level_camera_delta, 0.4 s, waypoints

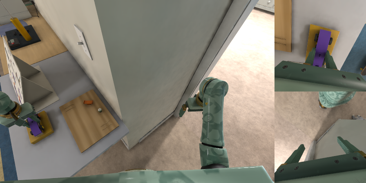R 279 570 276, 0 100 0, -100 0 -5, 110. L -526 597 240, 0 100 0, -78 0 -62, 31. Base. Camera 660, 0 81 59, 100 0 0

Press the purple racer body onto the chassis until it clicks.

R500500500 L500510499500501500489 B500500500
